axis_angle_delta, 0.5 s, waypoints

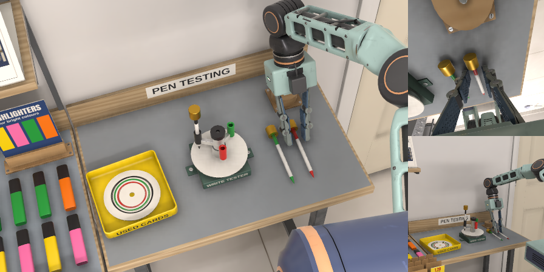R 557 -11 25, -40 -2 -92, 6 -100 0, 28. Base. Camera -150 302 1159, 55 -8 -83, -23 -97 -6

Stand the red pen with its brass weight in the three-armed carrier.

position: 0.0 0.0 0.1; rotation: 0.05 0.11 -0.99 0.4; gripper: 0.0
